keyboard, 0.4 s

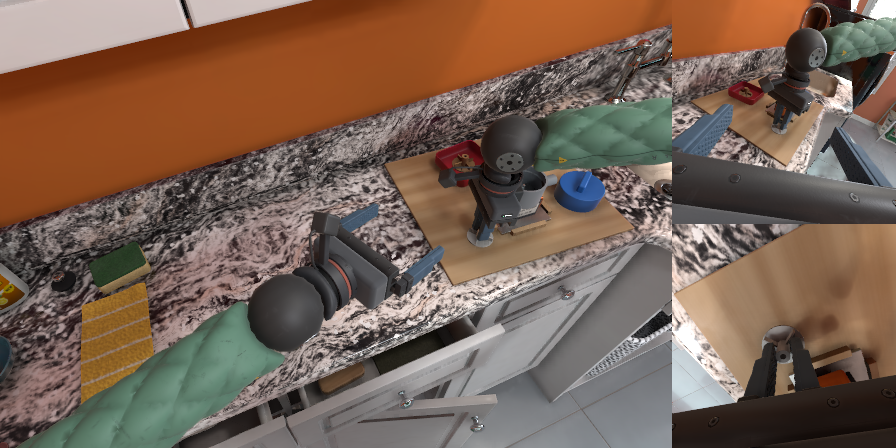R 242 638 493, -1 100 0, -11 0 99, 18. L 66 472 363, 72 18 67, 69 -5 -72, 110. Camera 1584, -5 77 63, 100 6 0

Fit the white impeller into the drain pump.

R> d3 r2 s1 z3 L> a1
